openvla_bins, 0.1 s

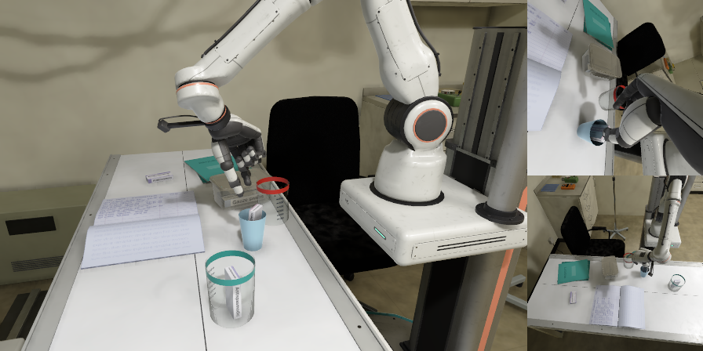R -54 21 956, 29 93 24, 22 -31 93, 34, tips 21 28 177, 21 104 178, 9 62 104, -14 57 93, -31 55 84. Camera 540, 0 -93 -37

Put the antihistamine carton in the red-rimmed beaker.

117 122 142 123 120 131 65 128 128 128 128 129 128 128 128 128 128 128 128 128 128 128
